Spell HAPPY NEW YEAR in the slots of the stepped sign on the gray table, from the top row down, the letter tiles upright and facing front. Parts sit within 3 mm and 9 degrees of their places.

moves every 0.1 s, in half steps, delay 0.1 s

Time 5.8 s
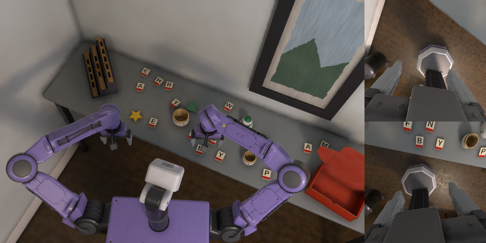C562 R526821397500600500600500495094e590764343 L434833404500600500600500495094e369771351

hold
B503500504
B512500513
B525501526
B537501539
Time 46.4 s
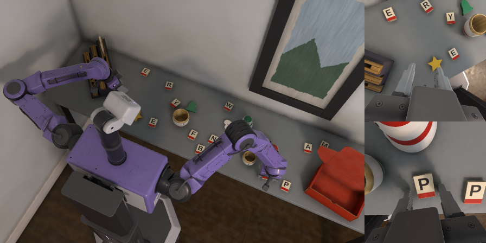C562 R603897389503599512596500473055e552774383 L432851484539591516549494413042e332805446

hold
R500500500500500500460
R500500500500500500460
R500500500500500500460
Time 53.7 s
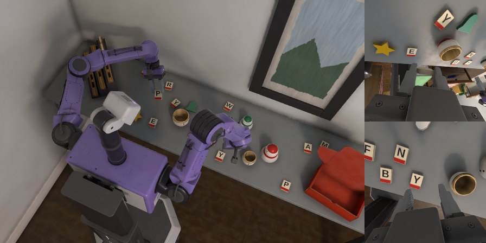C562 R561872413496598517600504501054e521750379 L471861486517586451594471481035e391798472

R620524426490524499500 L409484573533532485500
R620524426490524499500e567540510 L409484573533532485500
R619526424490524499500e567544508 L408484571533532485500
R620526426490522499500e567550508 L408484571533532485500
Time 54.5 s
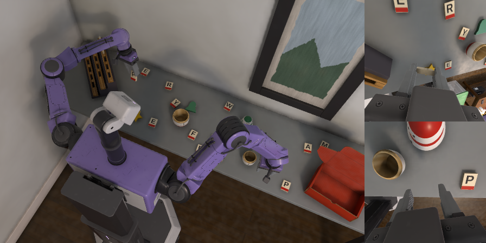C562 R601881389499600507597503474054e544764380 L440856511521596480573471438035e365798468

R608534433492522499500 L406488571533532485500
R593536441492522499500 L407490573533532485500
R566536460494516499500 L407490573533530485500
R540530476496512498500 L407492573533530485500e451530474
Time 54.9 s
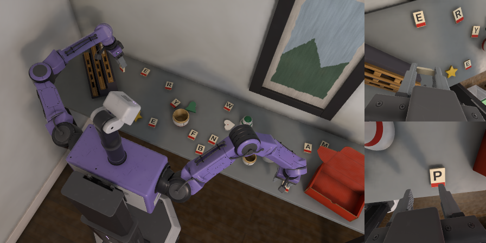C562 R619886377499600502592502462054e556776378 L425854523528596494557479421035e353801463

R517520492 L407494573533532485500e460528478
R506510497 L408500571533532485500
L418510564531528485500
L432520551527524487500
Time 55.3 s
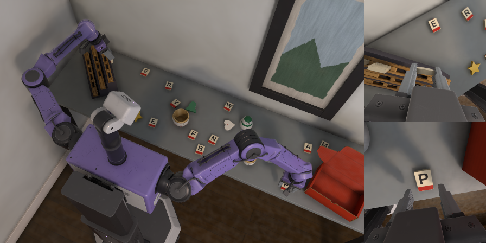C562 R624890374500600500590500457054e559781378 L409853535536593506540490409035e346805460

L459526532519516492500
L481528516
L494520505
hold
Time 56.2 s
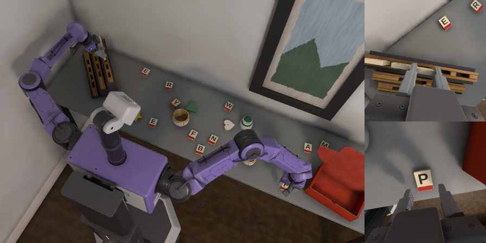C562 R624890374500600500590500457054e559781378 L400858542543589513530500404035e343808458

R500536504 L502512500
R500536502 L502516498
R500530502 L502518498
R500520500 L500518500
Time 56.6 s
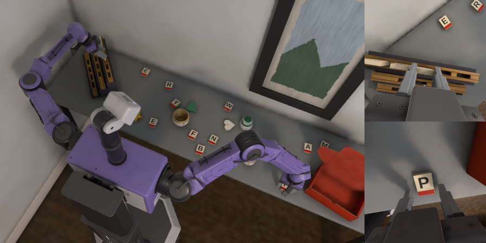C562 R624895375500600500590500457054e561784378 L401859542543589513529500404035e343809458

R500512500 L498516500
L498512500
L500506500
hold
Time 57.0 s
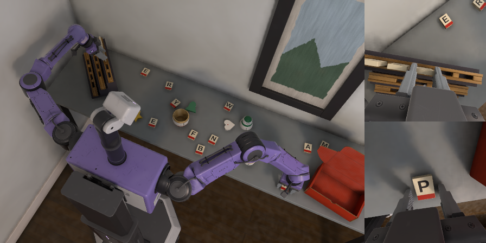C562 R624898375500600500590500457054e562786378 L401862542543589513530500404035e343809458

hold
R500500500498500498460 L500502500500500500510
R500500500498500498460 L500502500500500500507
R500500500500500500460
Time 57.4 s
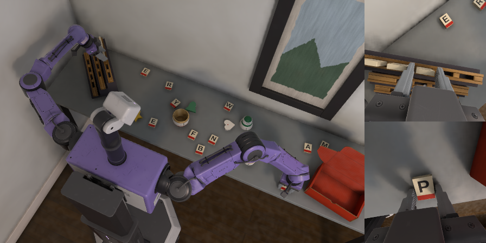C562 R624898375500600500590500457035e562786378 L401862542543589513530500404045e343809458

R500500498500500500490
R500494500500500500490 L500492500
R500484500500498500490 L500482498
R492466505502496500500 L502464496498496500500
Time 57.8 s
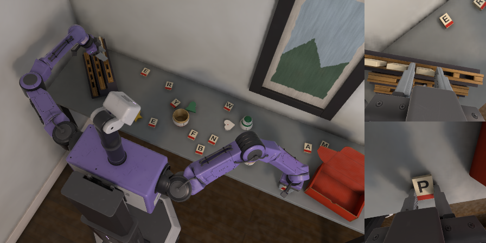C562 R624897375501600500590499457035e562786378 L401862542543589513530500404042e343809458

R477448514504490502500 L505444489492490503500
R454436528508484501500e462432504 L520428478484480505500
R430438543510478501500 L543422462477472508500e517470510
R411446555510474501500 L565428448471466509510e523470514
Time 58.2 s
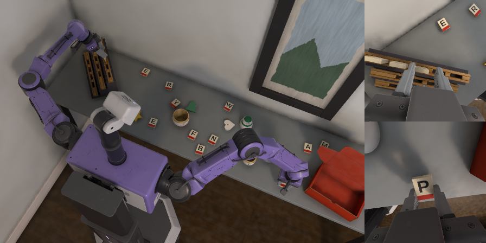C562 R619889378500600503593501463035e558779378 L402853540540591512536496407042e343807457

R399456562510474503500 L580438438467464511500e532470517
R394462566510472503500 L590448433467462511500
R392468567512472503500 L592458431467462511500
R390472569512472503500 L594468429467462511500
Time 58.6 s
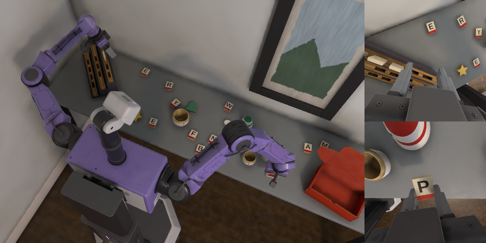C562 R603882388499600509597503477035e548766379 L416843529533594503555483419052e348801460

R390474569512472503500 L595474427467462511500
R390478569512474503500 L597480426467462511500e552468519
R390480569512472503500 L597486424467462511500
R390482569512472503500e451466493 L597492424467464509500
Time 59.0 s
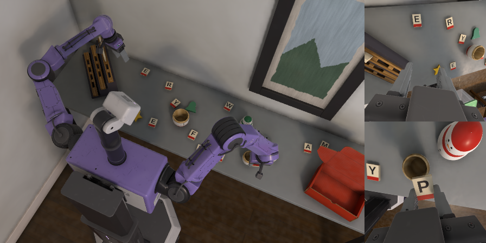C562 R585877399496599515600505493035e539757377 L432838517528596491573473437052e356795463

R390482569512472503500 L597498424467464509500
R390484569512474503500 L597502424469462509500
R390486571512474503500 L597506426469462511500
R390488571512472503500 L597510424469462511500e563486512
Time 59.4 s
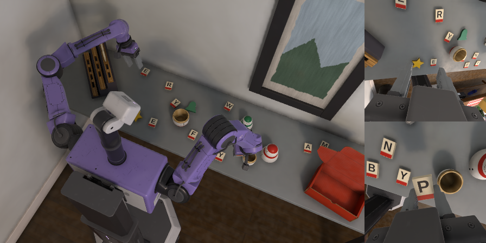C562 R569875409493598520600505507035e531752376 L446838506525595480584468457052e366790466

R390490569512472503500 L597516424467462511500e563494512
R390490571512472501500 L595522425467462509500e563498512
R390492571512474501500 L595526427467464509500e565500510
R390492571512474501500 L593530427469464509500e561504508
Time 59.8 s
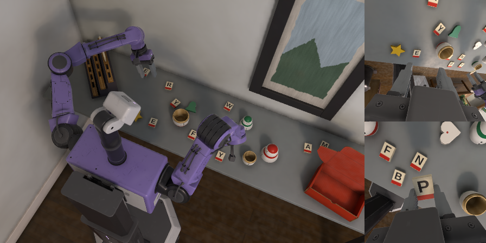C562 R548873423488596526597505525035e526749375 L464841492525591467594469486052e377788468

R388496571512474503500 L591534425469462509500e561510508
R390498571512472503500 L589538425469462509500e559512506
R390502573512472503500 L589542427467462509500e559518504
R396504570514472503500 L588546427467462509500e559522504
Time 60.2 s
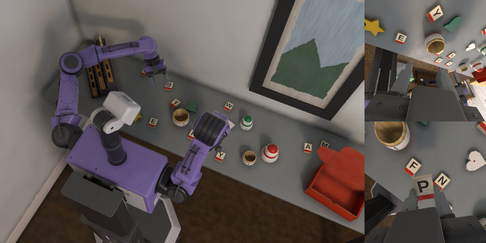C562 R530872434484594530591503540035e522749377 L480846480528586456596475512052e387789469

R404508565514472503500 L586550428467462509500e557528505
R423512554512476503500 L582556428469462511500e553530503
R447514539510480503500 L580560428469462509500e551536503
R472514525508486503500 L572562433469462509500
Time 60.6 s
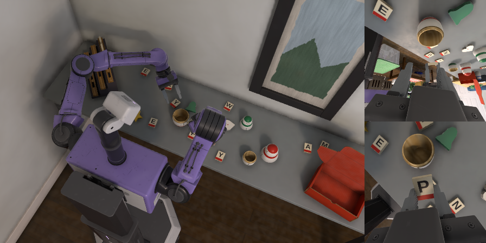C562 R514874444478592533584501554035e523751382 L494855467533578447592486536052e397793470

L562562438469464509500
L549554449475470508500
L533540463482478506500
R498498500 L518526478
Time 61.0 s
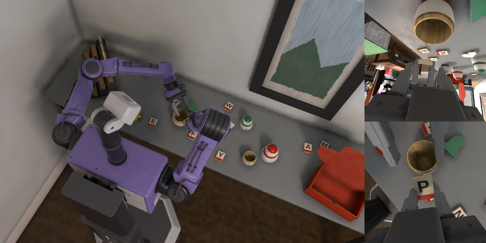C562 R512875447475590535581500558035e527754383 L505865457540571442583499555052e405799470

L507512491496494500500
hold
hold
hold
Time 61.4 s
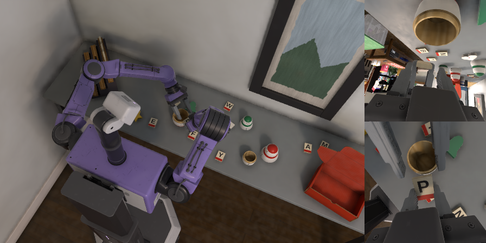C562 R512875447475590535582500558035e527754383 L506867456541570441581501558052e406801470

L505506489
L510514479502500498500
L515522472
L516524474
L512520481
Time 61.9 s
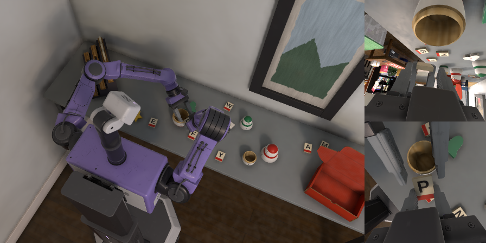C562 R512875447475590535582500558035e527754383 L507869453542570442581500558052e407801470

L507514487
hold
hold
hold
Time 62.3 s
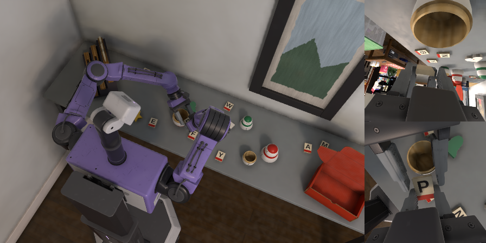C562 R512875447475590535582500558035e527754383 L509872450542570442581500558052e409802469

L500500498500500500460
L500500500500500500460
L500500500500500500460
L500500500500500500490
R500500500500500500515 L500500500500500500490
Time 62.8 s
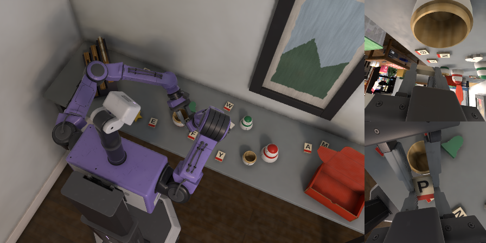C562 R512875447475590535582500558035e527754383 L509872450542570442581500558035e409802469

L500500500500500500490
hold
hold
R500498500500500500504
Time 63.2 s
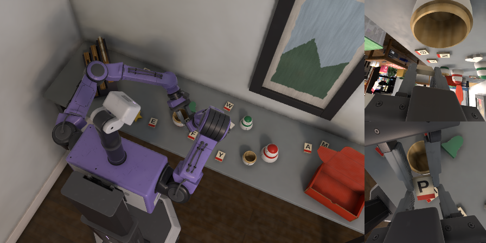C562 R512875447475590535582500558050e527754383 L509872450542570442581500558035e409802469

R502492496 L496494504
R505484493 L491486511502502500500
R513466487498506498500 L476476524506508497500e480494506
R522450482494516499500 L459470538512516495500
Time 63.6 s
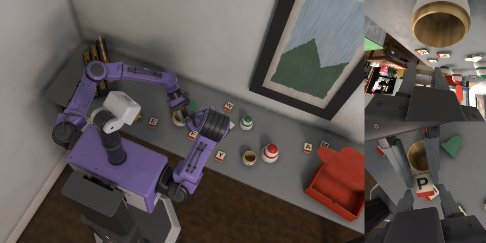C562 R513874446475590535582500558054e526753382 L508871451542570442582499558035e409802469

R546446480490528499500 L441468552520526494500
R568454477488538499500 L427470559525534492500
R586474474486544499500e445484491 L420474564527538491500
R593494467486548497500e458494504 L416478566529540491500
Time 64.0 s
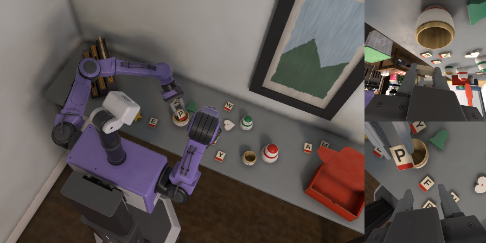C562 R520866443481592533590502544054e518748377 L499866460537575444589490545035e403799470

R590512457484548498500e473500515 L414480566529542491500
R583522448484548498500e488504517 L412480565529542491500
R572534437484548498500e496508520 L412482565529540491500
R564542432486548497500e502510522 L414482564529540491500
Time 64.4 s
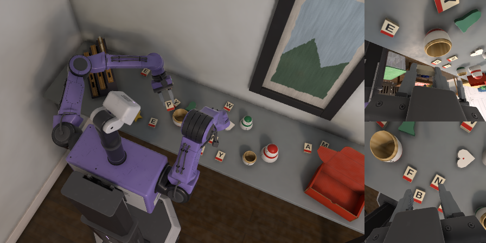C562 R534866437490595530598504521054e513747378 L486863469530581449595480524035e394796471

R553548425486548497500 L414484564529540491500
R545552423486548497500 L412484565529542491500e441494496
R535558422484548498500 L412486565529542491500e437498494
R529562425484548498500 L412486565531540491500e437498492
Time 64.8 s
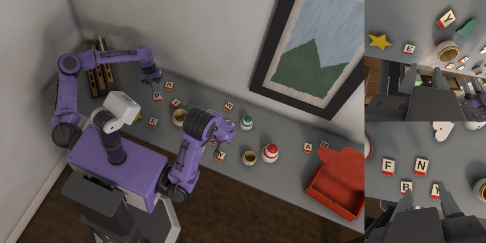C562 R544874425498597523600504492054e514749381 L472860480524587458596473498035e384793471

R520566436484548500500 L412486565531540491500e437500490
R513564449486544499500 L412486565529540491500e437502488
R507554467490532499500 L412484565529540491500e436506486
R502538484494520499500 L412486565529540491500e436508484
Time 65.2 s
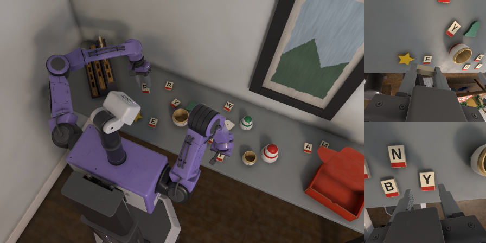C562 R548886413504599513593501462054e518753387 L455857492520593470590470467035e373794469

R499522494 L412488563529540491500e436512482
L412488563529540491500e436516480
L412488563529540491500
L412490565529538491500
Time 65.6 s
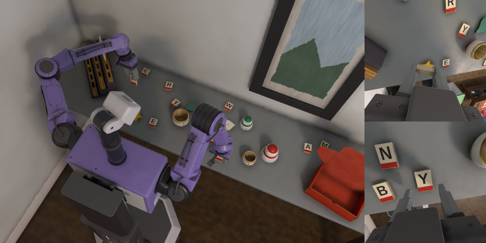C562 R548890411505599511590500457054e521756390 L440855503520596482577473442035e362796466

L412490565529538491500
L412490565529538491500
L412492563531540491500
L412494563531540491500
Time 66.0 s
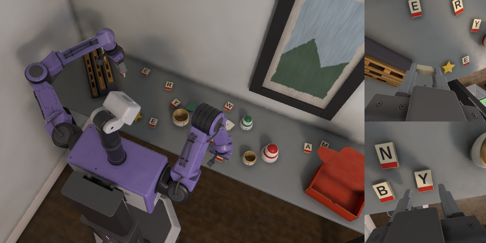C562 R548890411505599511590500457054e521756390 L425853514522597493561481423035e352798462

L412498563529540491500e451530471
L414500562529538491500
L423512556527536493500
L438522546524530494500
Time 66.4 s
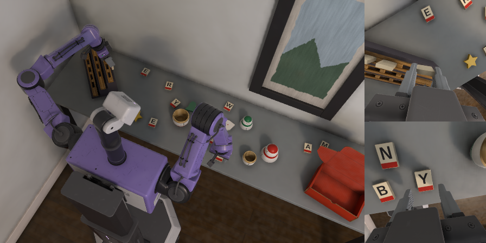C562 R548890411505599511590500457054e521756390 L411853524528596504540493409035e344803457

L462528528516520496500
L481528514
L496520502
hold
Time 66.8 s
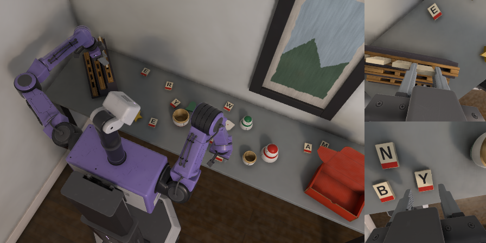C562 R548890411505599511590500457054e521756390 L404857529530595510530500405035e340806455

hold
R500500500
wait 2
R502512502 L500502500500500498500
R502524504 L500504498
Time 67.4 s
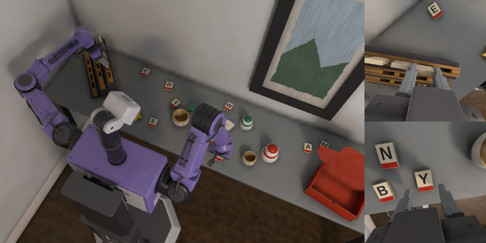C562 R548890411505599511590500457054e521756390 L404858529530595510530500405035e340806455

R502534504 L500510498498500498500
R500536502 L502514498
R500530502 L500518500
R500522502 L500518500
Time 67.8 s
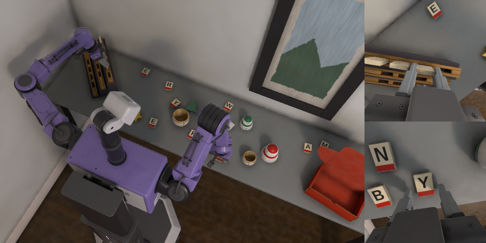C562 R548895412505599511590500457054e527759391 L404860529531595509530499405035e340806455

R500512500 L500516500
L500512500
L500508500
hold
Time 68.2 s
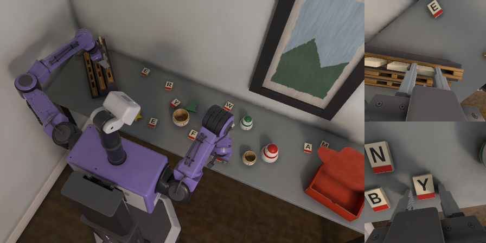C562 R548897412505599511590500457054e531761391 L404862529531595509530499405035e340807455

hold
hold
R500500500498500500460 L500500500500500500510
R500500500498500500460 L500500500500500500507
R500500500500500500461
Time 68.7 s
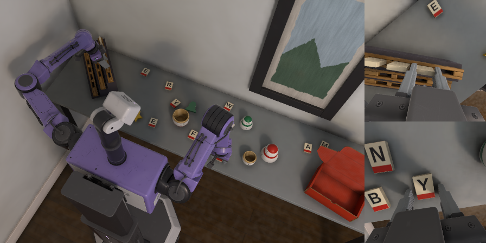C562 R548897412505599511590500457039e530761391 L404863529531595509530499405041e340807455

hold
R500494500 L500494498
R500484500 L500484498
R493470509 L508468495498496500500
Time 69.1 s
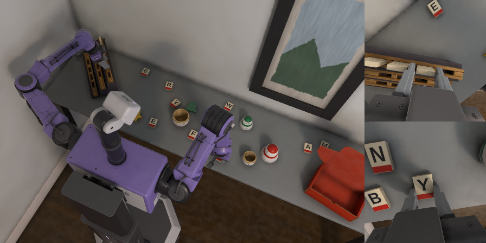C562 R548897412505599511590500457035e530761391 L404863529531595509530499405042e340807455

R478456526 L521452490496490504500
R460448548506498497500 L550446477491480507500
R445448572514496495500 L579450466487472511500e541470528
R434452585525494492500 L602460458485466513510e558468539
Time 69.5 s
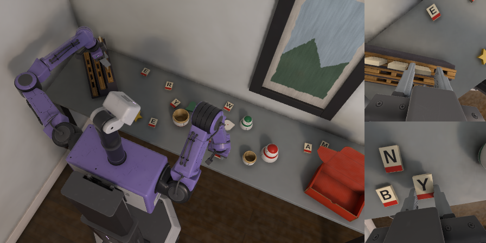C562 R545891416506599512590500457035e519757393 L407856527529595508534498406042e341805455

R427458593531490491500 L616468453483464516500e570464542
R425460596537490490500 L620472450483462516500e582458542
R425462598537488490500 L622476448483462516500e592454539
R423460598539490490500 L620480448483462516500e600454535
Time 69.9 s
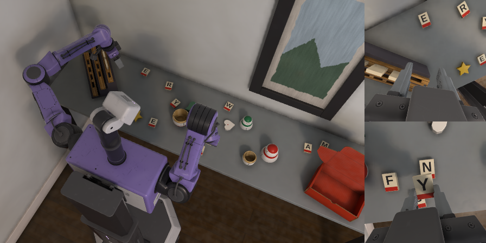C562 R535884428510597524592501461035e518753387 L423851521521598505550493414052e352799462

R423462600539490488500e574528493 L620482450483462516500e607456530
R421462602541490488500e551534513 L618486451483462516500e615458523
R423464602541488488500e527534532 L620486450483462514500e620462517
R423464602539488490500e502532544 L620490448483462514500e623468508
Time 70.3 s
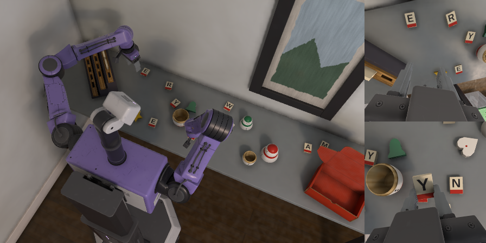C562 R521878447514587547594502467035e530756384 L445847512510599498571491430052e369791467

R421466600539488490500e485530554 L619492446483462514500e627476502
R421468600539488488500e471530559 L619496446483462516500e630486496
R421468600539488488500 L619500444483462516500e633496487
R425470596539488488500 L619506444483462514500e633508481
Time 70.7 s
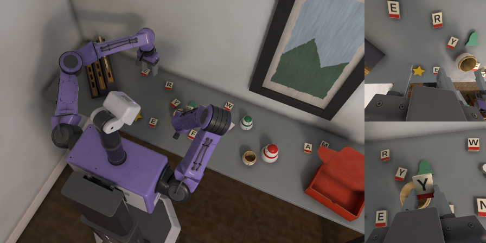C562 R508872463516573566597502474035e528761392 L465845503503599490585492448052e391786468

R430474589539490488500 L617512443483462514500e632518473
R443480572537490490500 L607522444483464514500e624530468
R457486552531492491500 L591534447485464513500e608540470
R475490531524492494500 L566540458487470511500e580540474
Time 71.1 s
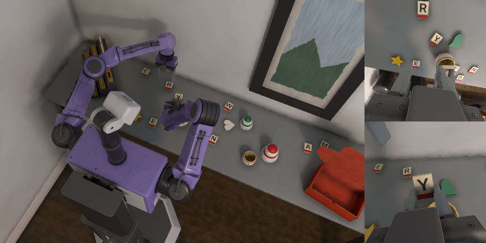C562 R496867478516556581598501480035e520766402 L485847494497598479595496469052e413789464

R487494515 L539540470491478507500
L517528484
L503516494498494502500
L500506498500498500500
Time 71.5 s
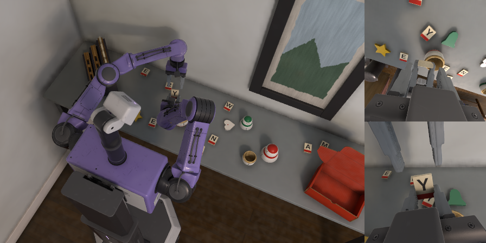C562 R493866482514547587599500484035e516768405 L494854488495596473599500483052e424794461

hold
L500500500
hold
hold
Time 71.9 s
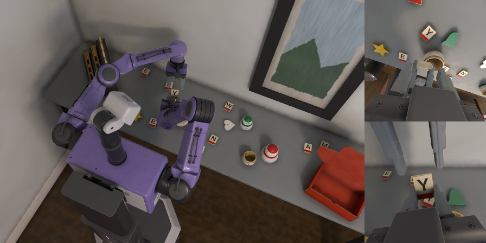C562 R493866482514547587599500484035e516768405 L494854488495596473599500484052e424795461

hold
L497512494
R500500500 L497524488
L497534486
L497534486
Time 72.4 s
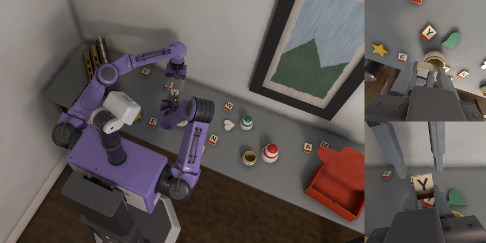C562 R493866482514547587599500484035e516768405 L493857487495596473599500484052e423795462

L497526490
L499518494
L500510496
hold
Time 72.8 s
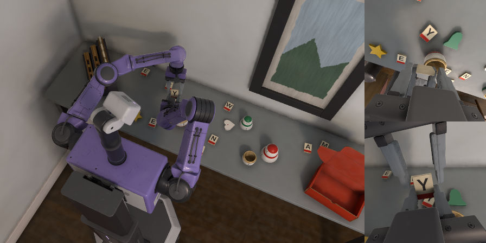C562 R493866482514547587599500484035e516768405 L493861485495596473599500484052e422795462

hold
L498500500500500502460
L498500500500500502460
L500500500500500500463
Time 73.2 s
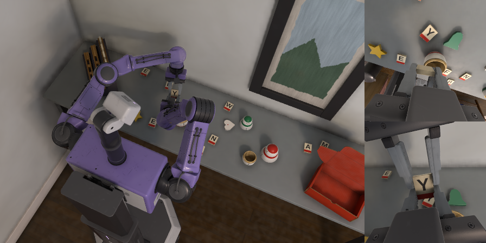C562 R493866482514547587599500484035e516768405 L493861485495596473599500484035e422795462

hold
R500500500500500500515
hold
hold
hold
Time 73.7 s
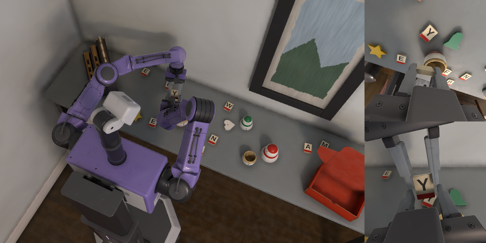C562 R493866482514547587599500484050e516768405 L493861485495596473599500484035e422795462

R500498498500500500504 L500498500
R499494490 L500488502
R498490478498502500500 L497478506502502500500
R506486455492504503500 L479464516506510497500
